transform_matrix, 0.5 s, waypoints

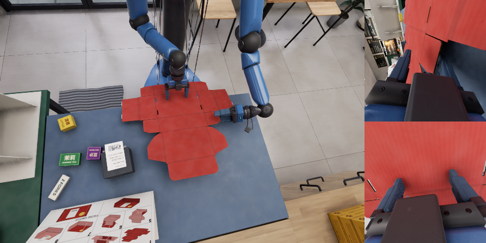R 413 -88 8, 34 0 -94, -1 -100 0, 94. L 582 89 59, -11 -92 -37, 24 34 -91, 57. Base. Camera 821 -233 843, -29 17 -94, 19 98 11
right matrix: 0.939 -0.009 0.345 0.413 -0.008 -1.000 -0.005 -0.088 0.345 0.002 -0.939 0.008; gripper: 0.094
left matrix: -0.965 0.237 -0.114 0.582 0.192 0.340 -0.921 0.089 -0.180 -0.910 -0.373 0.059; gripper: 0.057
base: 0.000 0.000 0.000

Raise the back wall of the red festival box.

right matrix: 0.939 -0.010 0.344 0.413 -0.009 -1.000 -0.003 -0.088 0.344 -0.001 -0.939 0.006
left matrix: -0.963 0.246 -0.110 0.582 0.192 0.339 -0.921 0.066 -0.189 -0.908 -0.373 0.057; gripper: 0.017
